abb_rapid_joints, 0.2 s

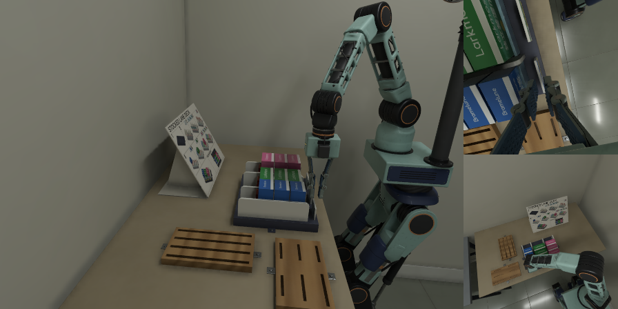R joints -21 26 27 114 -15 43 -33, 347 309 100, 0 2 -100, -100 0 0, 14. Torso joints 393. Base. Camera 514 1277 570, 10 -93 -35, -99 -11 2
MoveAbsJ [-21.5,26.3,26.6,113.8,-15.5,42.6,-32.8], vmax, fine, tool0;
g_MoveTo 14.0;
Set_torso [393.0];
Set_base [0.0,0.0,0.0];

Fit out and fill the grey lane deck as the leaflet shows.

MoveAbsJ [-19.4,21.2,29.1,111.5,-11.9,49.7,-35.4], vmax, fine, tool0;
Set_base [0.1,-0.1,0.0];
